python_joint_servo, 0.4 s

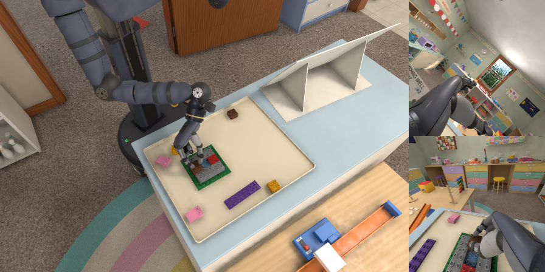R joints 24 8 -38 82 -31 -103 146, 574 -215 864, 62 -16 -77, -27 -96 -2, 6, tips 15 32 125, 16 61 126, 7 45 63, -10 43 56, -22 42 51. L joints 9 25 16 141 49 -54 79, 484 212 1284, 52 -86 -1, -84 -51 -18, 96, tips 15 12 123, 21 -106 124, 4 -106 125, -13 -107 122, -28 -104 102. Torso joints 783. Camera 906 -481 1662, -40 38 -84, 72 70 -3
right.servo_j([0.412, 0.135, -0.656, 1.440, -0.548, -1.792, 2.550])
right.gripper.move(0.006)
right.move_thumb(0.015, 0.032, 0.125)
right.move_index(0.016, 0.061, 0.126)
right.move_middle(0.007, 0.045, 0.063)
right.move_ring(-0.010, 0.043, 0.056)
right.move_little(-0.022, 0.042, 0.051)
left.servo_j([0.152, 0.441, 0.286, 2.461, 0.851, -0.938, 1.384])
left.gripper.move(0.096)
left.move_thumb(0.015, 0.012, 0.123)
left.move_index(0.021, -0.106, 0.124)
left.move_middle(0.004, -0.106, 0.125)
left.move_ring(-0.013, -0.107, 0.122)
left.move_little(-0.028, -0.104, 0.102)
torso.move(0.783)

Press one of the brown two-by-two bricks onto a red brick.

right.servo_j([0.412, 0.121, -0.649, 1.367, -0.538, -1.746, 2.568])
right.gripper.move(0.000)
right.move_thumb(0.016, 0.049, 0.119)
right.move_index(0.018, 0.045, 0.120)
right.move_ring(-0.011, 0.043, 0.056)
left.servo_j([0.163, 0.438, 0.271, 2.449, 0.841, -0.939, 1.384])
